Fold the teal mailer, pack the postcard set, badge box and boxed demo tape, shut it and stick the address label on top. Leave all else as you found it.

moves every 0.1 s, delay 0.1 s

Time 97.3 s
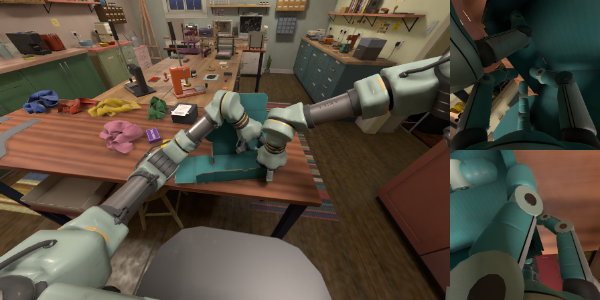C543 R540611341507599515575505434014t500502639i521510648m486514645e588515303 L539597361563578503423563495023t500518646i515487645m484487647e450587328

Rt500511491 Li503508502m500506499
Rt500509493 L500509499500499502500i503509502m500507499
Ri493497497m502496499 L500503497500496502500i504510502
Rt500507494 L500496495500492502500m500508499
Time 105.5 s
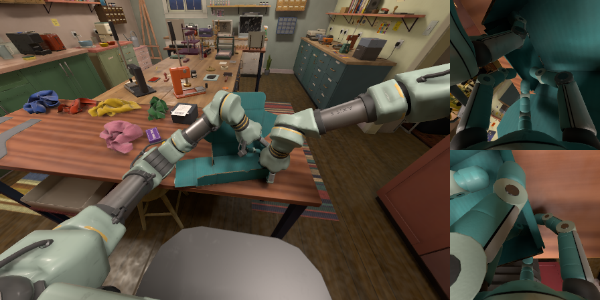C543 R540611341501597524576515436019t500506636i523512648m487516645e593516301 L536597360559580512422561487022t500518646i515483647m486493646e446585328

R503498499500494502500t500498500i502501500m498501500 L498510498i499520496m494500503
R506498499500492502500t500497499i503502500m497502500 L499509499i499521496
R507498499500492502500t500496499i503502500m497502500 L500509499i499521495m494498503
R507498499500492502500t500491503i499500500m497499501 L500508499i499522495m494497503
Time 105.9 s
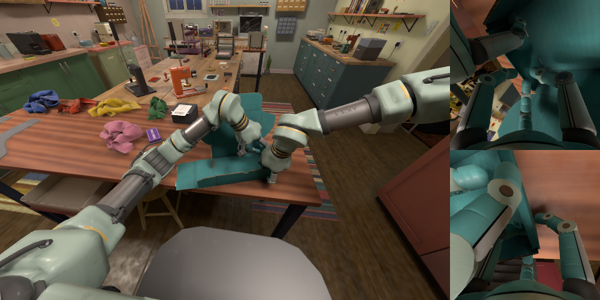C543 R541610341497597524579516441019t500502638i525513648m485517645e596516300 L536596360559580511421560486021t500518646i514485648m485494646e446585328

R506498500500494502500t500483506i495498499m498496501 Li500522495m494496504
R505498501500495502500t500483506i493497499m500495501 Li500523494m494495503
Rt500487502i493496499m503495500 Li500523494m494494504
Rt500497502i493496500m504495501 Li500524493m493493504
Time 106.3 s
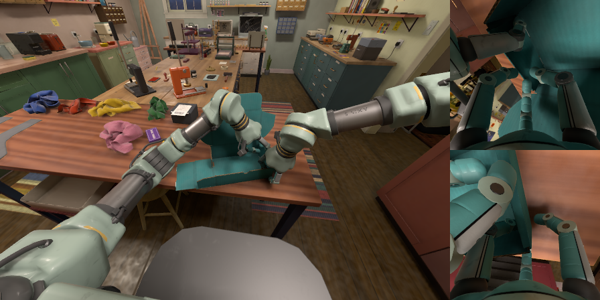C543 R542610341493597523583518448025t500486643i522512648m482515646e600517298 L536596360559580511421560486020t500518646i514486647m485496646e446585328

Rt500502502i495497500m503496501 Li500525493m493492504
Ri497498499m502497500 Lm493491504
Rt500502501m501497500 Li501526493m492490505
Li501526493m492489505
